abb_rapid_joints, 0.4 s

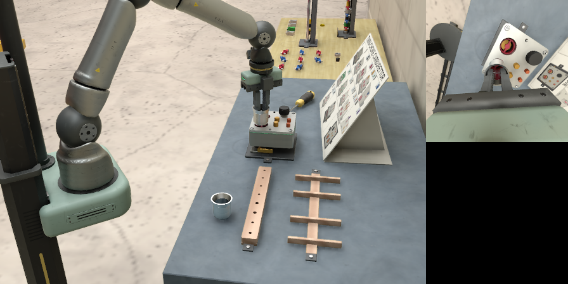R joints -13 26 -28 97 14 60 75, 553 -76 135, 0 0 -100, 100 -9 0, 15. Torso joints 478. Base. Camera -150 -1234 746, 37 80 -47, 90 -44 -4
MoveAbsJ [-12.9,26.4,-28.2,96.6,13.9,60.3,75.3], vmax, fine, tool0;
g_MoveTo 15.2;
Set_torso [477.9];
Set_base [0.0,0.0,0.0];

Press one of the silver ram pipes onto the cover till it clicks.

MoveAbsJ [-12.7,26.8,-28.1,96.5,14.1,60.2,75.2], vmax, fine, tool0;
g_MoveTo 22.7;
Set_base [-0.1,-0.1,0.0];
